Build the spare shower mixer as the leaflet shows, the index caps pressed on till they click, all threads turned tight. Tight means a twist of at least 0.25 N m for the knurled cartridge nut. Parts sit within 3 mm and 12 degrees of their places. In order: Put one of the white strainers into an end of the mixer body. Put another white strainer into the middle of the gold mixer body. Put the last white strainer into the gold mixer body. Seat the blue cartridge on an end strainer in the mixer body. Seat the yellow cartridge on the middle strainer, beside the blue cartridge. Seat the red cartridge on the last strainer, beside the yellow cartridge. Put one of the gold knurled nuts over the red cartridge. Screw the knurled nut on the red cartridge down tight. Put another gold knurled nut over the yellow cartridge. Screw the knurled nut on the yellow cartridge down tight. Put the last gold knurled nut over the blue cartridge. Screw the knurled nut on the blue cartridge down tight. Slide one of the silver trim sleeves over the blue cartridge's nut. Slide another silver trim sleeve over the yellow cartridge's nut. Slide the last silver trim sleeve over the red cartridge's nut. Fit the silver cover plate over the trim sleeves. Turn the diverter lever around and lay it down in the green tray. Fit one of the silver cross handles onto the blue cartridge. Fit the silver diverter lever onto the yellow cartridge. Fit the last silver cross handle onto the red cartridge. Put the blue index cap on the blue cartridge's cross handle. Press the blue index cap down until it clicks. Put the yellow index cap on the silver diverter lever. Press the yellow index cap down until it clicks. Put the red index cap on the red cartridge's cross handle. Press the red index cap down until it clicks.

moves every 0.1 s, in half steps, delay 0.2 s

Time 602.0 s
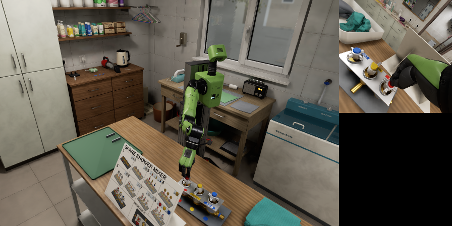C528 R530697461500600500455500411000t514541624i523548625m506552625r490541562e534675552

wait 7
Rt501505498
Ri501501500
R500502500
R500506500
R500510500r500501499
R500510500i500502500
R500512502t501507498i500501500m500498499
R500518500t502515494i499497498m499494497
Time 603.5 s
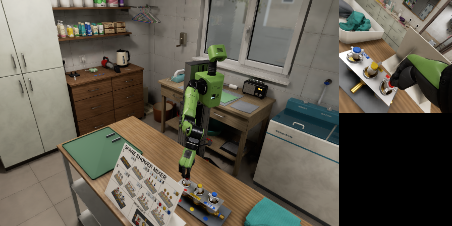C528 R530698461500600500455500411000t514541624i524548625m506552625r490541561e534676553

R500522500t503522490i498493496m499491495r500500498
R500526498t503522491r500501497
R498528498502502500500
R496532498r500501497
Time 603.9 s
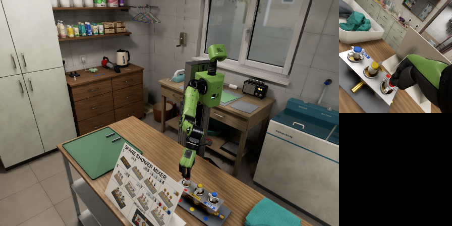C528 R530699462500600499454499411000t514544623i524546624m506551624r490542560e534676553

R498506494500500500500t504520492i497494497
R498506496502500500500t503517494i497496498m500494497
Rt503516494m500495497
R498508502t503514495i499497498m500496498r500500501
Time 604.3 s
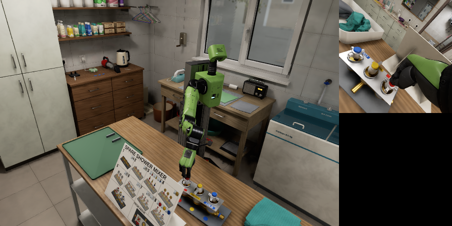C528 R530699461500600498454499411000t513544624i523546624m506551624r490543556e534676553

R498508500t504517493i499495497m499494497
Rt504518493
Rt503513495i499497498m499495498
Rt503510497i499499499m500497499r500501498
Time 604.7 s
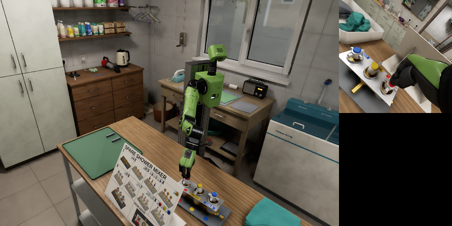C528 R530699461501600499454499411000t513544624i523546624m506552624r490543557e534676553

Rt502503499i500502500m501500500
Rt501501499i501503500m500501500r500499501
Rt502507497i501500500m500498499r500498504
Rt502516493i499495497m499493496
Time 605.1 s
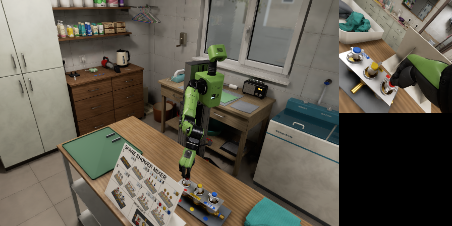C528 R530699461501600499454499411000t513544624i523548625m506553625r490544555e534676553

Rt503519492i498494497m499491496r500500501
Rt502518492i498495497m499493496r500501498
Rt503517492i499497498
R498500500502498502500t502508496i501501500m500498499r500501498
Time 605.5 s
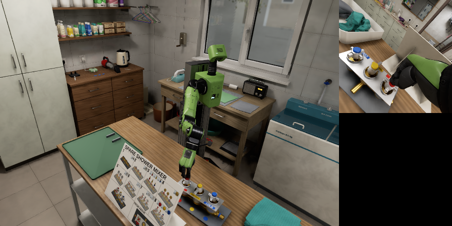C528 R530699461500600499454499411000t513545623i523546624m505552624r490542559e534676553

R498488500504496502500t502501499i502504501m500501501r500501498
R498470498504494500500t501492502i503511504m500508503r500500499
R500452500502494500500t500469504i505535505m500524505r500498504
R500446502500494500500t499453502i504552502m500544503r500497509
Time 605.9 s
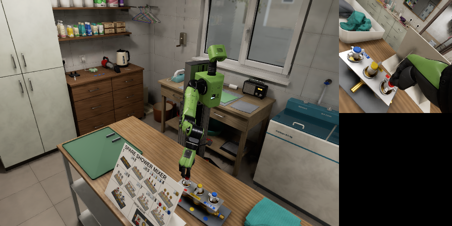C528 R530697461500600501456501410000t513544623i524546624m505553625r490543556e534675553

R500448502498494500500t501450498i500547498m501543500
R500458500500496500500i497531495m501529497r500499506
R500470500500496500500i497516495m501515496
R502482500
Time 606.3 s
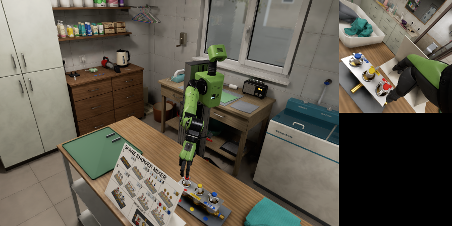C528 R530686461500600501460500409086t513496625i527595627m505597629r490540564e535669551

Ri499506498
hold
Rt500501500
R500500500i499502499m501499500
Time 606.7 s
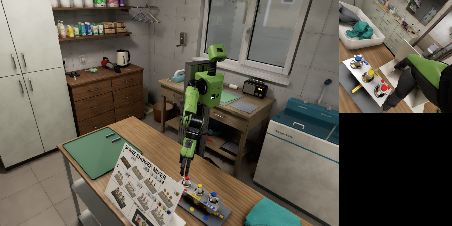C528 R530683461500600501461501408096t514487623i525603625m506607625r490540566e535667550

hold
Rt501500500
hold
hold
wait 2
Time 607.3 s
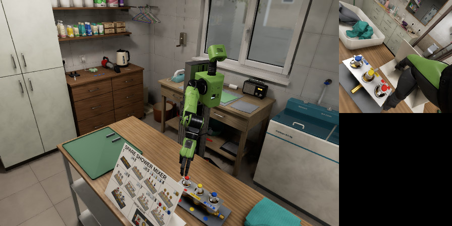C528 R530683461500600501461501408096t515488623i523602626m507606625r490540566e535667550

hold
B497500505
B490500516
B480499532
R504496504500498500500 B470499548
B462498558
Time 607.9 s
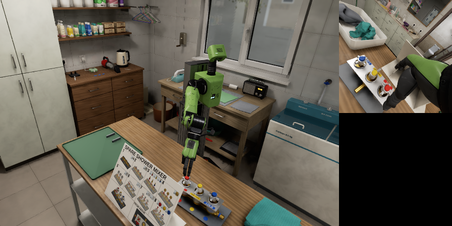C528 R535684462500600501464501407096t515488623i523602626m507606625r490540566e536667551

R502496504 B458498566
B456497570
B456497570
B458497565
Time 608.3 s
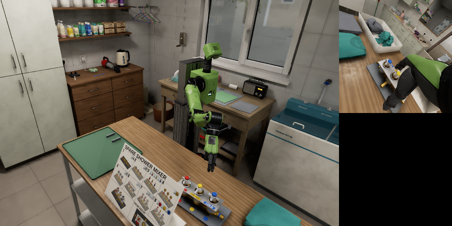C528 R564683472500600501482501402096t515488623i523602626m507606625r490540566e549666558

B464498555
B471499543
B480499529
R500502496 B491500514
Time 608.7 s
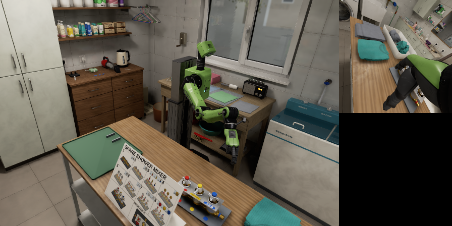C528 R591683488499600501500501400096t515488623i523602626m507606625r490540566e561667570

R498502496
hold
hold
hold
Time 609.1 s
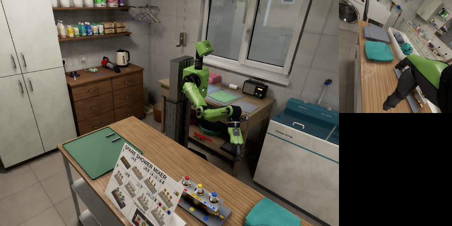C528 R595683491499600501504501400096t515488623i523602626m507606625r490540566e563667574

hold
R502500500
hold
hold
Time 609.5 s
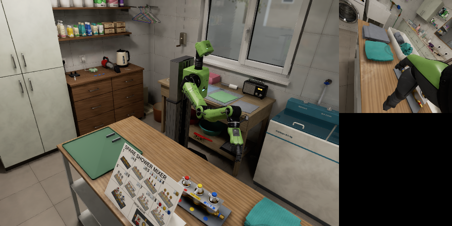C528 R595683491499600501504501400096t515488623i523602626m507606625r490540566e563666573

hold
hold
hold
hold
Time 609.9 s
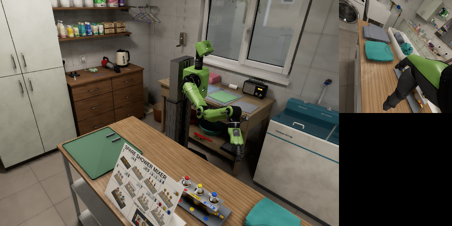C528 R595683491499600501504501400096t515488623i523602625m507606625r490540566e563666573

hold
hold
hold
hold
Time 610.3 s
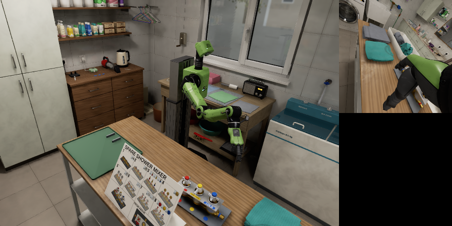C528 R596683491499600501504501400096t515488623i523602625m507606625r490540566e563666573

hold
hold
hold
hold
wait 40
done
